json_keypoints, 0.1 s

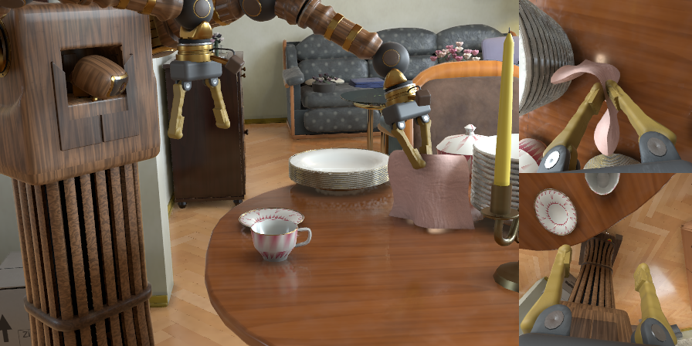R 429 27 234, 0 0 -100, 0 -100 0, 100. L 680 381 133, 38 -3 -93, -27 -96 -8, 2. Camera 1317 -727 450, -68 69 -26, 72 69 -4
{"right": {"points": [429.7, 26.8, 354.4, 429.3, 86.6, 234.3, 429.3, -33.4, 234.5]}, "left": {"points": [635.4, 384.1, 244.7, 677.4, 370.4, 132.5, 683.4, 391.6, 134.4]}}

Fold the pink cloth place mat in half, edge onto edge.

{"right": {"points": [429.5, 26.7, 354.2, 429.4, 86.7, 234.2, 429.4, -33.3, 234.3]}, "left": {"points": [622.3, 338.1, 234.6, 668.3, 337.8, 123.2, 674.2, 359.2, 127.8]}}
